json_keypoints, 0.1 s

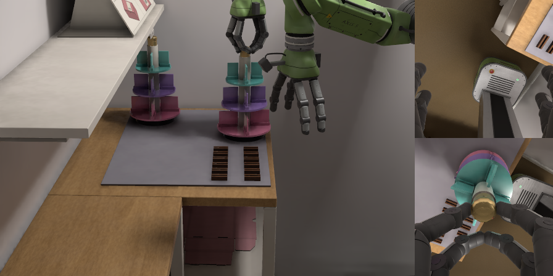R 484 -146 265, -1 0 -100, -93 -36 0, 22, tips 18 -19 146, 18 20 146, -18 5 141, -18 -5 141. L 431 301 231, 0 0 -100, 30 -95 0, 126, tips 18 74 147, 18 -74 147, -18 -74 147, -18 74 147. Base. Camera 694 1625 721, -5 -93 -37, -100 6 -1
{"right": {"points": [484.8, -146.7, 385.5, 503.9, -138.7, 265.4, 464.3, -154.1, 265.6], "thumb": [18.3, -18.9, 146.3], "index": [18.4, 19.6, 146.5], "middle": [-18.4, 5.4, 141.4], "ring": [-18.4, -5.4, 141.4]}, "left": {"points": [430.9, 301.7, 351.3, 452.7, 231.7, 231.5, 408.7, 371.0, 231.1], "thumb": [18.4, 74.0, 146.6], "index": [18.4, -74.1, 146.5], "middle": [-18.4, -74.1, 146.5], "ring": [-18.4, 74.1, 146.5]}, "base": [0.0, 0.0, 0.000]}

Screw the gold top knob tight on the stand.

{"right": {"points": [493.2, -146.0, 384.8, 506.1, -147.3, 264.8, 479.1, -143.6, 264.9], "thumb": [18.3, 0.2, 138.2], "index": [18.4, -7.4, 134.5], "middle": [-18.4, -4.7, 136.4], "ring": [-18.4, 4.6, 136.4]}, "left": {"points": [430.9, 301.4, 351.6, 452.8, 231.5, 231.7, 408.8, 370.8, 231.4]}}
